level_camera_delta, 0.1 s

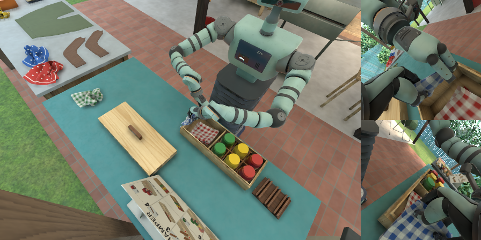R 172 749 566, 0 100 0, 72 0 -70, 1, tips 13 36 102, 18 48 104, 3 49 104. L 124 750 514, 0 100 1, 72 0 -69, 1, tips 13 -35 102, 17 -48 104, 4 -49 104. Base. Camera 1646, 6 83 55, 100 -7 0

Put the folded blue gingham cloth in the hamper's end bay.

R498501501500500500499t501506498i500495498m500499500 L498501501500500500499t500496499i500504499m500501499 B500521500
